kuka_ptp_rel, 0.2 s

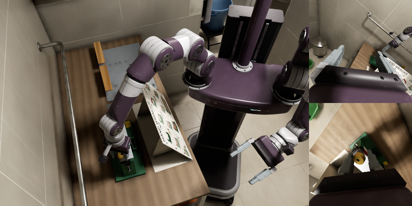R joints 33 33 24 80 1 42 146, 442 -432 222, 2 0 -100, 0 -100 0, 42. L joints -3 -6 55 112 -52 -59 -144, 447 16 344, 63 -71 -32, -63 -70 34, 94. Torso joints 806. Base. Camera 849 -165 1170, -58 -16 -80, -23 97 -3

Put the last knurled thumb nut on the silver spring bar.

R: PTP_REL {A1 -0.23, A2 0.64, A3 -0.44, A4 -0.74, A5 -0.97, A6 1.43, A7 0.86}
R: GRIP(41.3)
L: PTP_REL {A1 0.09, A2 -0.04, A3 0.01, A4 0.06, A5 -0.08, A6 -0.07, A7 -0.01}
